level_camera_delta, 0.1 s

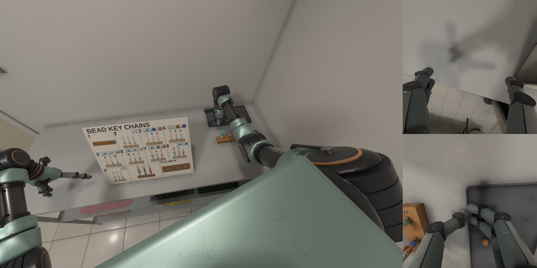R 97 661 554, -1 100 -1, -15 1 99, 0, tips 0 -5 143, 12 3 144, -12 2 145. L -583 611 163, 0 100 0, 90 0 44, 126, tips 0 75 145, 12 -74 147, -12 -74 147. Base. Camera 1486, 0 81 58, 100 0 0

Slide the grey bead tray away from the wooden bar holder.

R501501501501500499500t500501498i500502500m500502499 L500500500 B500500500
